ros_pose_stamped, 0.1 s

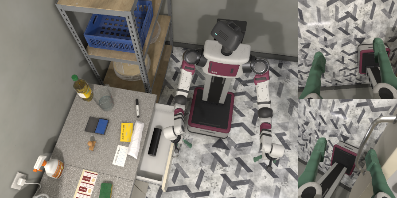R 581 -163 104, 0 39 -92, 0 -92 -39, 83. L 560 345 73, 3 -3 -100, 19 -98 4, 100. Camera 1061 -80 1742, -41 -21 -89, -24 96 -11
right_pose: {position: {x: 0.5805, y: -0.1633, z: 0.1036}, orientation: {x: -0.980, y: 0.000, z: -0.002, w: 0.198}}
right_gripper: {position: 0.0832}
left_pose: {position: {x: 0.5600, y: 0.3452, z: 0.0727}, orientation: {x: 0.995, y: 0.098, z: 0.011, w: 0.019}}
left_gripper: {position: 0.1000}

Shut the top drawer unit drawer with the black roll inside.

right_pose: {position: {x: 0.5812, y: -0.2049, z: 0.0959}, orientation: {x: -0.992, y: 0.000, z: -0.002, w: 0.129}}
right_gripper: {position: 0.0836}
left_pose: {position: {x: 0.5600, y: 0.3447, z: 0.0730}, orientation: {x: 0.995, y: 0.097, z: 0.011, w: 0.018}}
